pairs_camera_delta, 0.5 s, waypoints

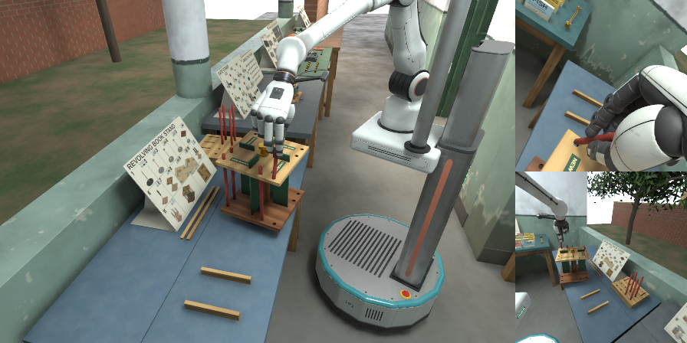R 60 -69 965, -3 86 51, -40 46 -79, 0, tips 21 58 176, 34 80 179, 9 73 176, -15 61 79, -31 59 72. Base. Camera 816, -1 -84 -55

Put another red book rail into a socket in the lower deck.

position x=-2 y=+3 z=+6 rotation rx=+0.5 ry=+0.3 rz=-0.9 thumb thumb_x=+1 thumb_y=+8 thumb_z=-2 index index_x=-1 index_y=-5 index_z=-2 middle middle_x=+0 middle_y=+0 middle_z=+0 ring ring_x=+0 ring_y=+0 ring_z=+0 little little_x=+1 little_y=-1 little_z=+1 | base forward=+0 left=+0 turn_left=+0.0
